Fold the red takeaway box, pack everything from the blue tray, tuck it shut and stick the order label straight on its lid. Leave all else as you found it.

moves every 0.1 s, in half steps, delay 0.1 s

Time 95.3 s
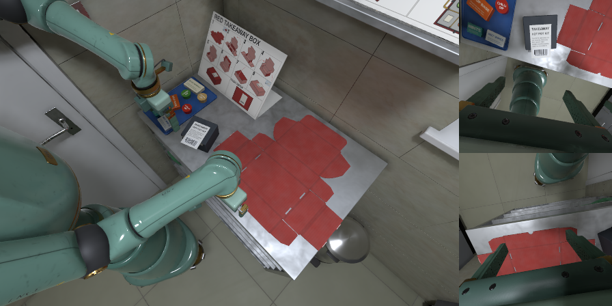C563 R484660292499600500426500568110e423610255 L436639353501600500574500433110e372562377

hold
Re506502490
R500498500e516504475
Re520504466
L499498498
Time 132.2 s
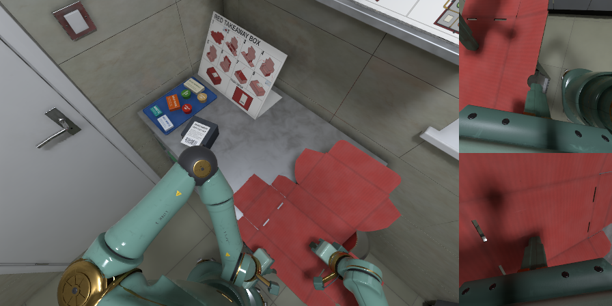C563 R556706264477589541431456557000e587675174 L519706246550586495435534431000e471614300

L536458533506500494500
L539462538507500492500
L537468541507500492500
L530470545506498494500
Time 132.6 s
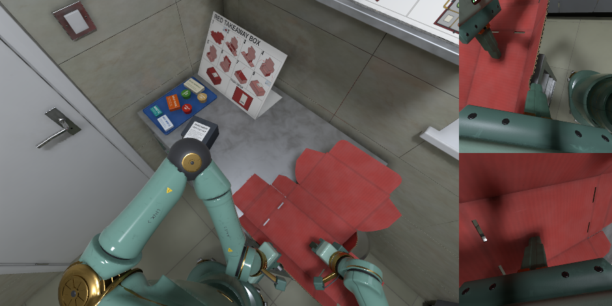C563 R556706264477588541431456557000e587675174 L524698250553585497436538433000e468606300

L525474546504498495500
L531478547
L535484542503500501500
L539494542502498504500
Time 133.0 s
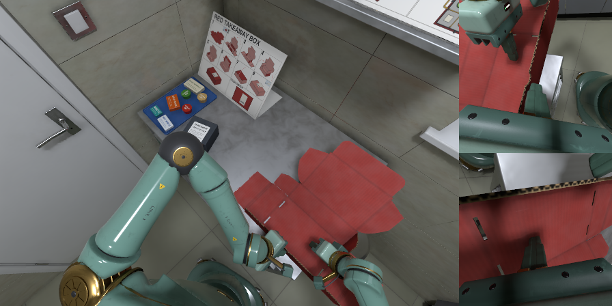C563 R556706264477588541431455557000e587675174 L530693259556583499438541434000e465601301

L538506540500498504500e513484482
L534514536498498505500e517492481
L528518530498498508500e516498487
L522518524498498505500e510508497
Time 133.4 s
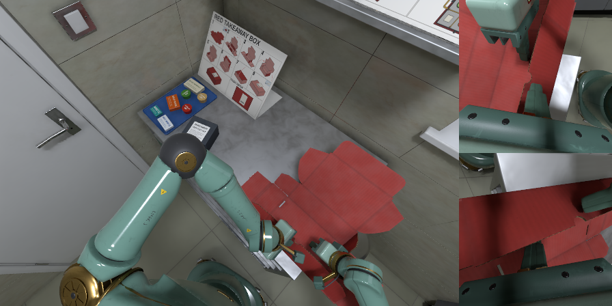C563 R556706264477588541431455557000e587675174 L536695266552586499436538433000e467598298

L518518520499498503500e506516503
L517522518498498501500e503524510
L516526521e502530512
L518532520e506536511
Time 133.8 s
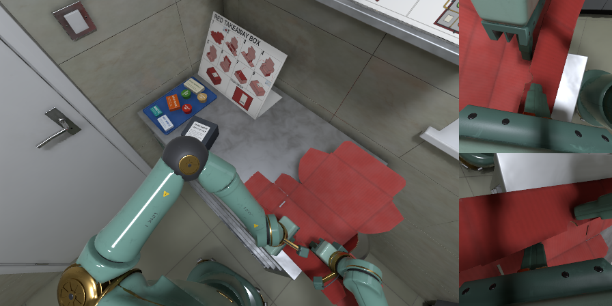C563 R556706264477588541431456557000e586675174 L538697268550587496435534432000e468600298

R497520495494498501500 L516534521503498501500e508532507
Le509528504
hold
hold
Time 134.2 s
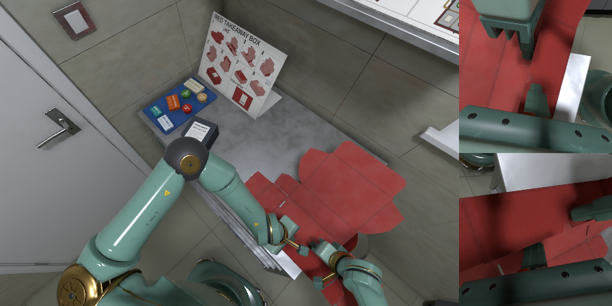C563 R556706264477588541431456557000e586675174 L539699268550587497435534432000e468602299

hold
L510522515
hold
hold
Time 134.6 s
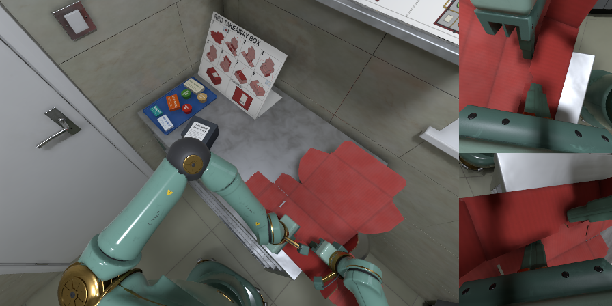C563 R556706264477588541431455557000e587675174 L539701269549587497436534432000e468603299

hold
hold
hold
hold
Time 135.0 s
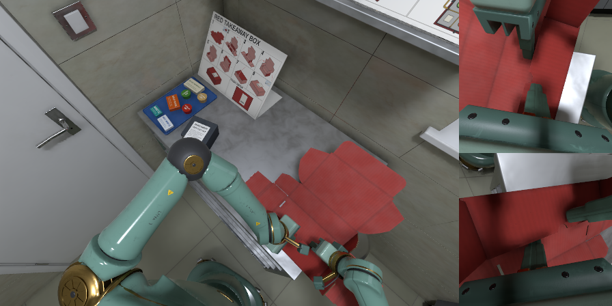C563 R556706264477588541431456557000e587675174 L539701269549587497436534432000e469604299

R497500495496498500540e500504504
R499480494496500500540
R504458491496504505540
R514446483494512510540
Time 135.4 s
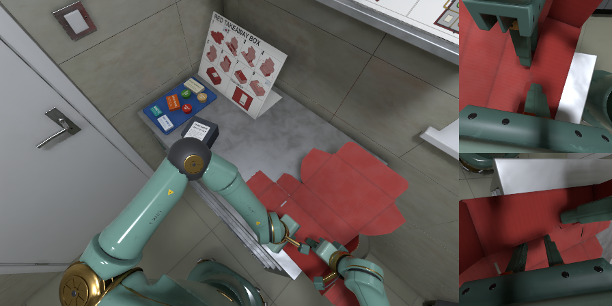C563 R555704264476588540431455557032e587675175 L540701269550587497436534432000e469604299

R520426471495526523540 L503510501501500502500
R530422458494540535520
R538426454492548543500e521428422
R541436454489548547500e512430423
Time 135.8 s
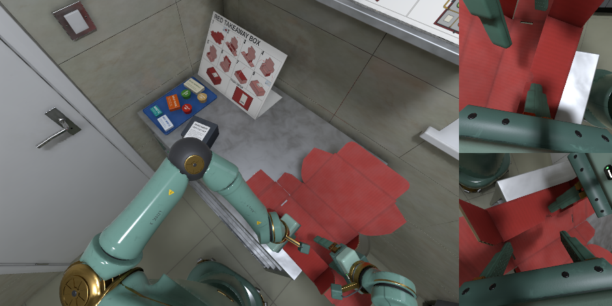C563 R559690258471586542449449570090e594664169 L540701270549587497436535432000e469604299

R543458467485546547500
R546482477480544547500
R551500485478542547500
R552508487478542547500
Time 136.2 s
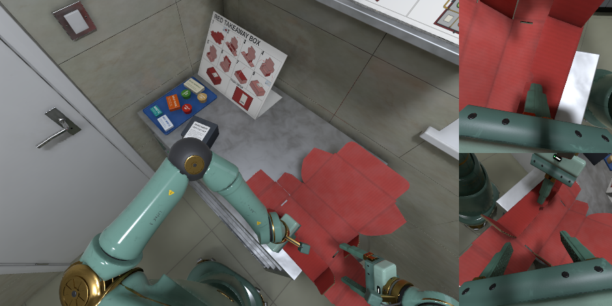C563 R569681251456578545499450586090e595651156 L540701270549587498436535432000e469604299

R553510489476542548500
R553512489476542548500
R554512491476540548500
R552512492478540547500
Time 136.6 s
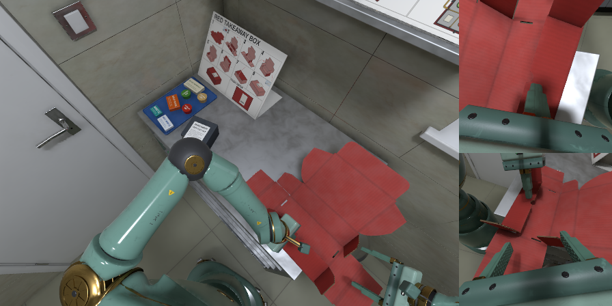C563 R580683248445569547540472587090e596646152 L540701270549587498436535432000e469604299

R553510493478540547500
R551516497478538547500
R544528514481534552500
R533544534486528553500
